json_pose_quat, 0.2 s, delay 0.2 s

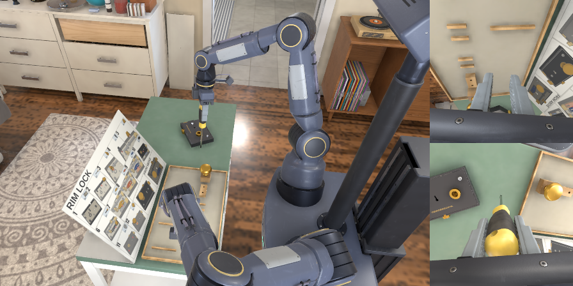R 428 -350 206, 4 14 -99, -32 94 12, 33. L 452 3 116, 16 -49 -86, 98 -2 19, 22. Base. Camera 290 564 948, 7 -72 -69, -99 -12 3
{"right": {"position": [0.428, -0.350, 0.206], "rotation": [0.029, -0.163, 0.984, 0.066], "gripper": 0.033}, "left": {"position": [0.452, 0.003, 0.116], "rotation": [0.241, 0.703, 0.659, -0.115], "gripper": 0.022}, "base": [0.000, 0.000, 0.000]}

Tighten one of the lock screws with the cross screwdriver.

{"right": {"position": [0.426, -0.426, 0.198], "rotation": [0.001, -0.493, 0.870, 0.005], "gripper": 0.000}, "left": {"position": [0.452, 0.002, 0.116]}}
